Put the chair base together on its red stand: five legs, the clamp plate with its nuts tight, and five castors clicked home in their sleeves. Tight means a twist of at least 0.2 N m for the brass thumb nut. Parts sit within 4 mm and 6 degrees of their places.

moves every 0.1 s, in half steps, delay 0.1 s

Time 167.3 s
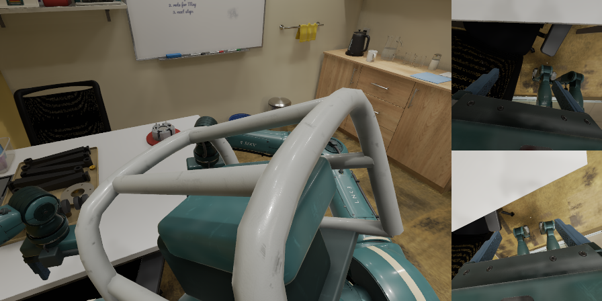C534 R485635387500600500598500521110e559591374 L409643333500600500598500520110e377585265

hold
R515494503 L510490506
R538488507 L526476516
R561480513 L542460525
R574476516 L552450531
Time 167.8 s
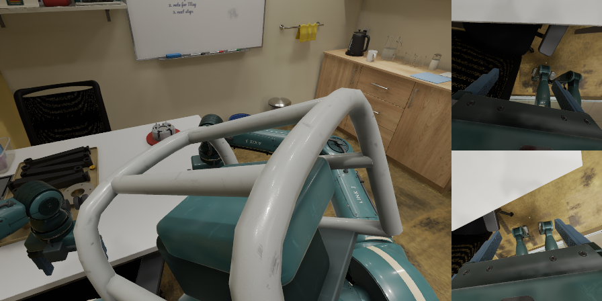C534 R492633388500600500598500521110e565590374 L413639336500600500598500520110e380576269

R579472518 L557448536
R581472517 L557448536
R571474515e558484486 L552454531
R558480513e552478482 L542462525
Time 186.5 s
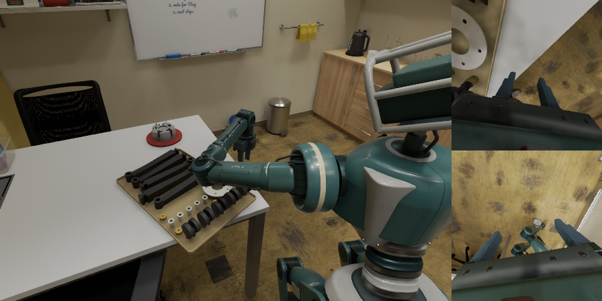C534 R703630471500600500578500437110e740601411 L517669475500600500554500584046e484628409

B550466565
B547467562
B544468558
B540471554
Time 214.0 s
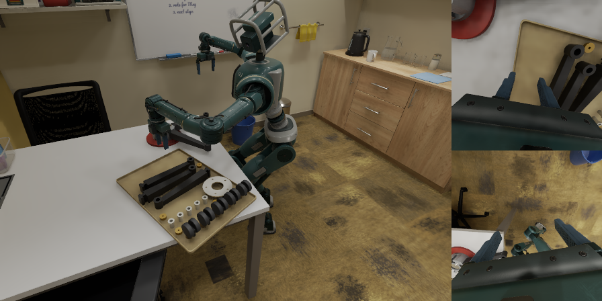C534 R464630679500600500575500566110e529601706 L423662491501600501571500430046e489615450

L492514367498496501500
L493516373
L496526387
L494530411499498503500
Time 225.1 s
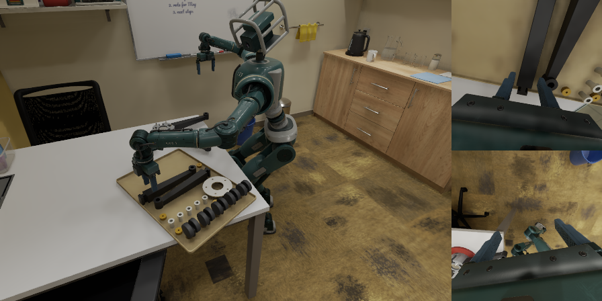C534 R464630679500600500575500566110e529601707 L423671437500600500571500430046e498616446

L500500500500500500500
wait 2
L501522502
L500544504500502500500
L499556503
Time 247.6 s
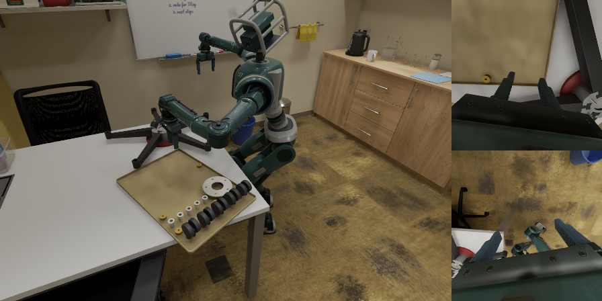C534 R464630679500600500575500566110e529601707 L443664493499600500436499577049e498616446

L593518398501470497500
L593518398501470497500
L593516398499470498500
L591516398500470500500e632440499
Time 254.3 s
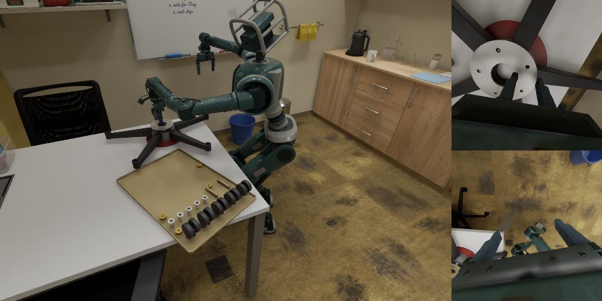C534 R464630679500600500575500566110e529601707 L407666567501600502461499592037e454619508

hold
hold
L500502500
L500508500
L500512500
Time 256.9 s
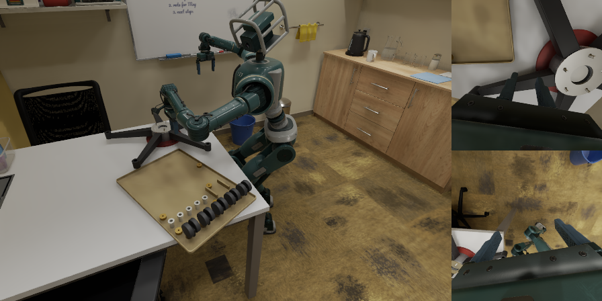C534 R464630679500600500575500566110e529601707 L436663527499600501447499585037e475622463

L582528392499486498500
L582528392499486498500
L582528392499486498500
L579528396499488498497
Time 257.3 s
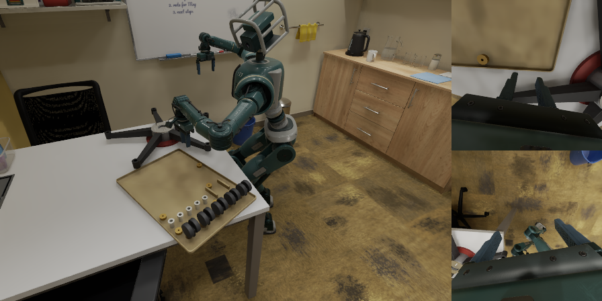C534 R464630679500600500575500566110e529601707 L453668504499600501438499579037e500617445

L568532410499490498500
L555536428499492498500
L533534456500494500500
L516526478500496500500
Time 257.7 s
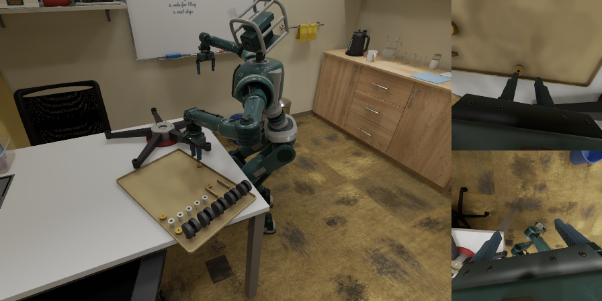C534 R464630679500600500575500566110e529601707 L465675489500600500434500575034e520608439

L505516493
L501506497
hold
hold
hold
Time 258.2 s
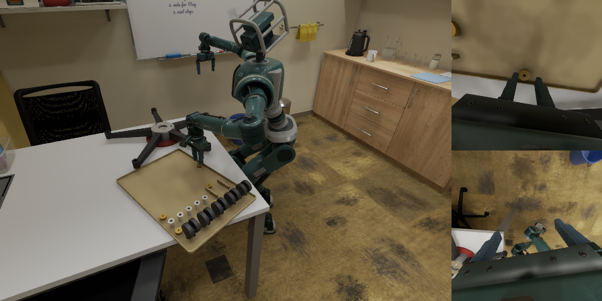C534 R464630679500600500575500566110e529601707 L465677488500600500433500575034e521608439

L504512495
L508522494
L506528495
L504526498
L502518499
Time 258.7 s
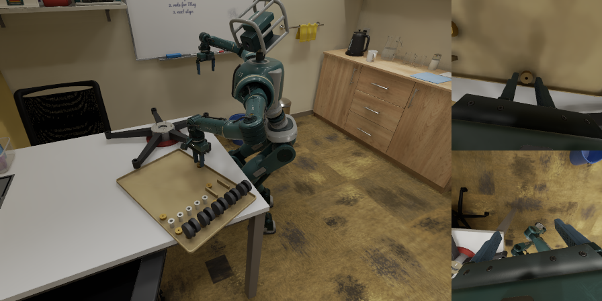C534 R464630679500600500575500566110e529601707 L466682487500600500433500575034e521608439

hold
hold
L498500501500500500486
hold
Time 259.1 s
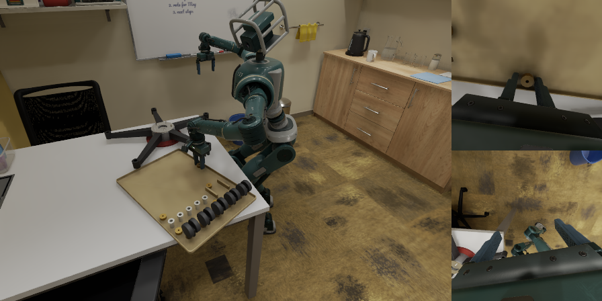C534 R464630679500600500575500566110e529601707 L466683487500600500433500575034e521608439

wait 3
L500500500500500500495
hold
hold
L500488500
L497472504500498500500
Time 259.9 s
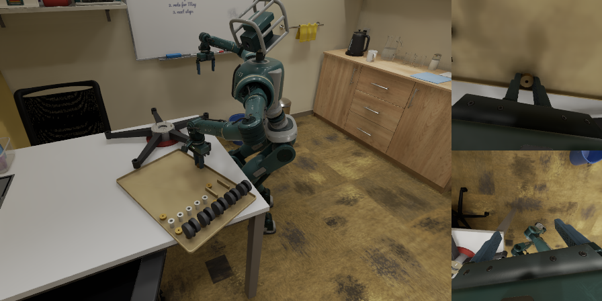C534 R464630679500600500575500566110e529601707 L466683487500600500433500574025e521608439

L481456519500490500500
L459448539500478500500
L432452565499462498500
L414460583499452498500e373552541
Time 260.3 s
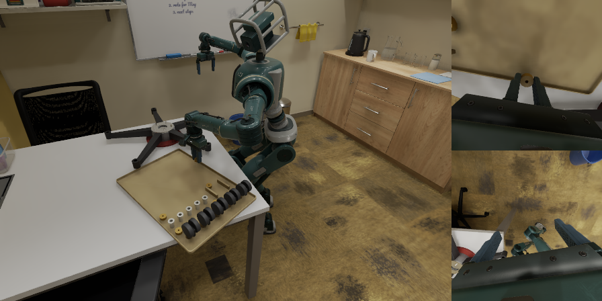C534 R464630679500600500575500566110e529601707 L460674493500600500425500567025e511613441

L402464594500446500500e363544558
L399464595499444503500e367532574
L399466595498442501500e375524585
L399466595498444501500e388512592
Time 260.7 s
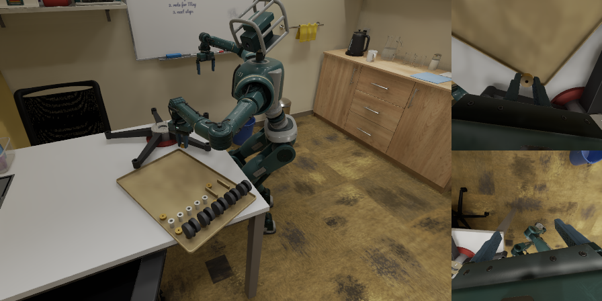C534 R464630679500600500575500566110e529601706 L438666515501600500404501528025e483621455

L400466595501444502500e400504599
L399466597501444502500e412496604
L399468595499442503500e419484614
L401474592499444503500
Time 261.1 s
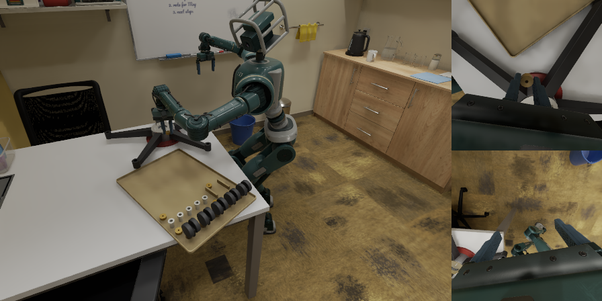C534 R464630679500600500575500566110e529601707 L420659532501600500400501492025e463620478

L415492580500452504500
L433510562502462504500
L456522536501476502500
L479524516501490502500
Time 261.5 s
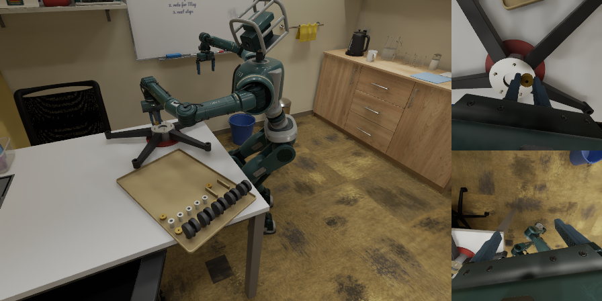C534 R464630679500600500575500566110e529601707 L404658548501600500408501461025e455618496

L493518504
L497508499
hold
hold
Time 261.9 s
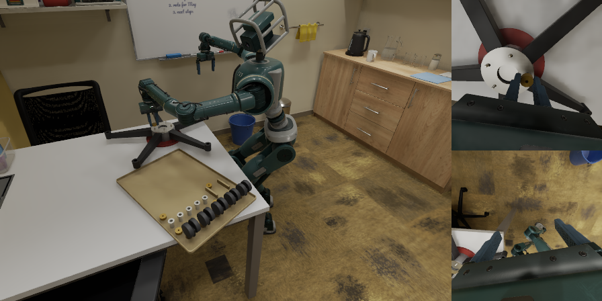C534 R464630679500600500575500566110e529601707 L402661549500600500409500459025e455619497

hold
L497508499
L495514498
L495516498
L497514499
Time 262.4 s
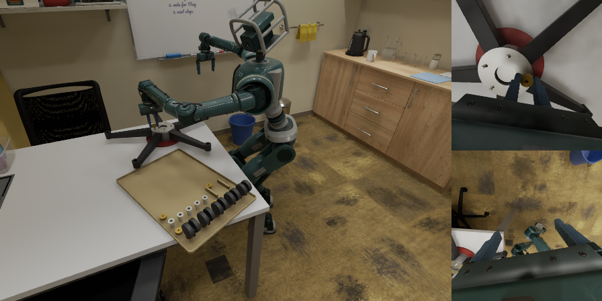C534 R464630679500600500575500566110e529601707 L401664549500600500409500459025e456620497

L500510500
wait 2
L500506500
L498504501
hold
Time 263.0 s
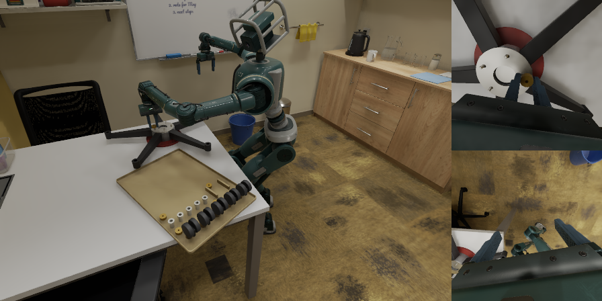C534 R464630679500600500575500566110e529601707 L401664549500600500409500459025e456620498

L499504498
L501504497
L503504496
L504504498
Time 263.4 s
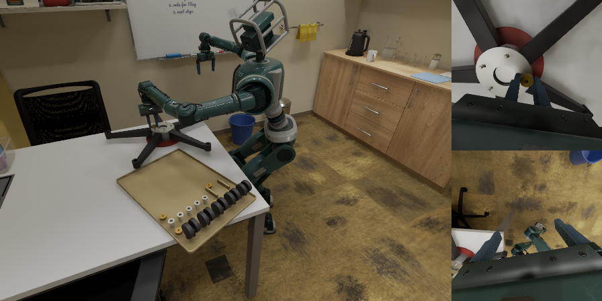C534 R464630679500600500575500566110e530601707 L401664549500600501409500459025e456620497

L505504502
L504504503
L500504504
L496504502
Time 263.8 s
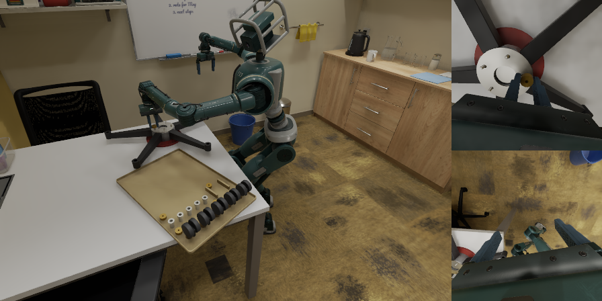C534 R464630679500600500575500566110e529601707 L402664549500600500409500459025e456620497

L496504500
L496504497
L499504494
L502504495
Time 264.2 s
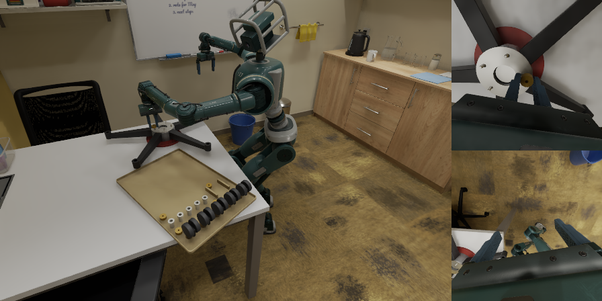C534 R464630679500600500575500566110e529601707 L401664549500600500409500460025e456620498

L505504497
L504506500
L501508502
hold
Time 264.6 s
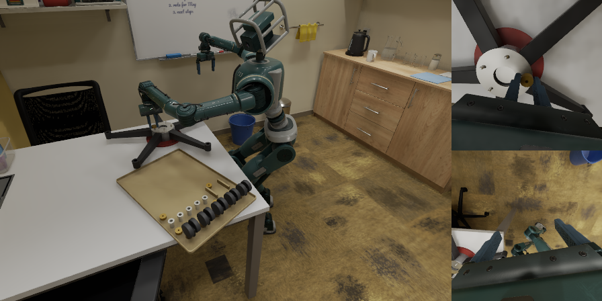C534 R464630679500600500575500566110e529601707 L401664548500600500409500459025e456620497

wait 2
L498506501
L496504502
L497502499
L501502497
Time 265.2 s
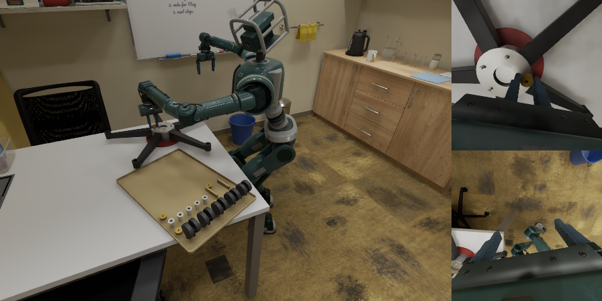C534 R464630679500600500575500566110e529601707 L401664549500600500409500459025e456620498

L504502498
L504502500
L504502503
L501502506
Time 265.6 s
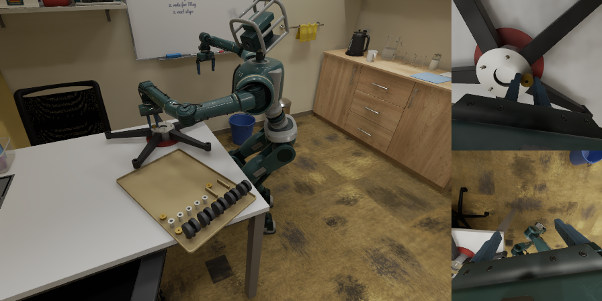C534 R464630679500600500575500566110e529601707 L402664548500600500409500459025e456620497

L498502505
L496502505500500500500
L493500499
L493500495
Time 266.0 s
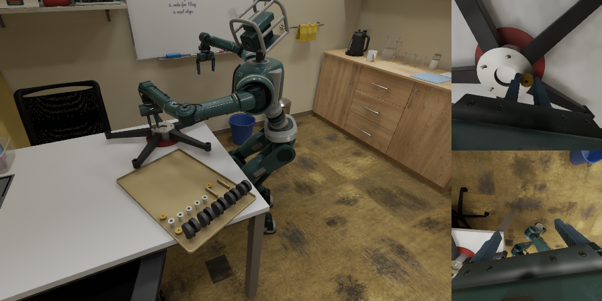C534 R464630679500600500575500566110e529601706 L402664549501600500409501459025e455620498

L495500494
L498500492
L502500495
L504500498
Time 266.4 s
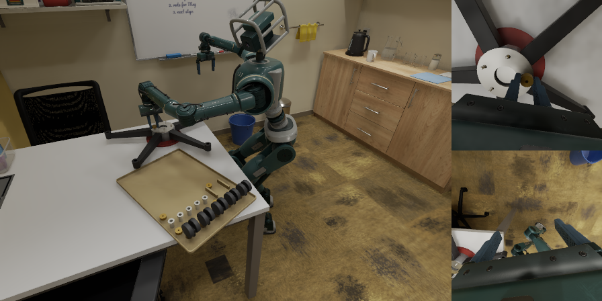C534 R464630679500600500575500566110e530601707 L402664549500600501409501460025e456621497

L501498502
L498498505
L493498504
L492500502
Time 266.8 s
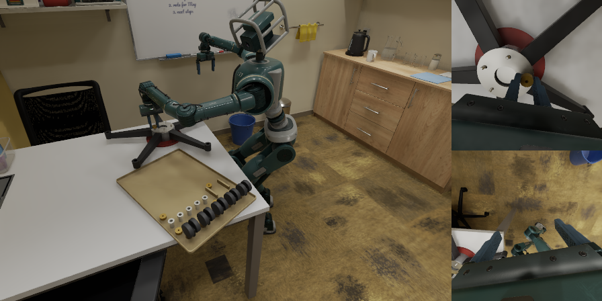C534 R464630679500600500575500566110e529601706 L402664549500600500409500459025e456621498

L495502498
L496504497
hold
hold
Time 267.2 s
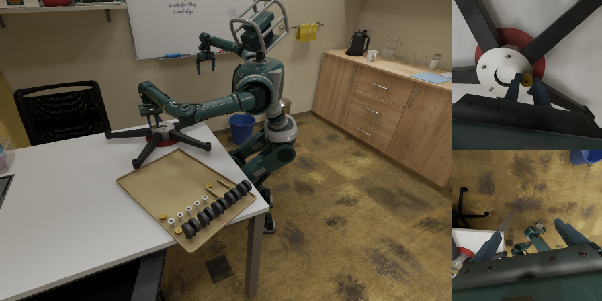C534 R464630679500600500575500566110e529601707 L402665549501600500409501459025e456621498

hold
L496508497501548502500e498494496
L496514497501598502500e499490494
L496512497499622503500
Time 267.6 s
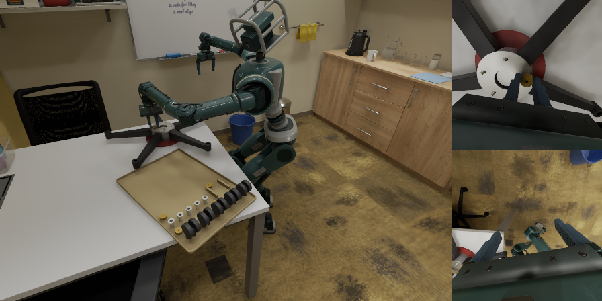C534 R464630679500600500575500566110e529601707 L402666549501600500400501492025e456620497

L495508498499624503500
L495506498500626500500
L493506499500626500500
L493506499501626502500e500490496
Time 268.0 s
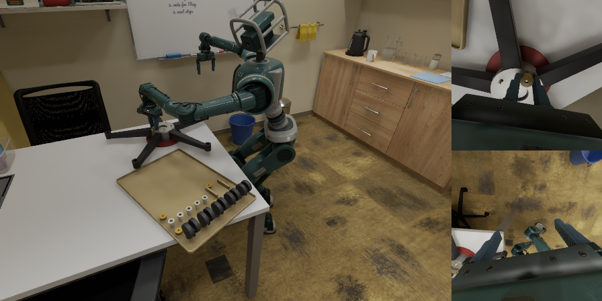C534 R464630679500600500575500566110e530601707 L402667549501600500431501572025e456619497

L493506499501626502500
L493506499501626502500
L495504498501624502500
L496504500501624502500e500488496
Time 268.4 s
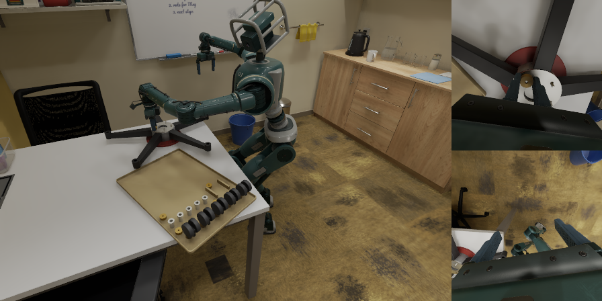C534 R464630679500600500575500566110e529601707 L402667549501600500524500597025e455618497

L496504500501626502500
L496504500501626502500
L496504500501626502500
L495504498500626500500
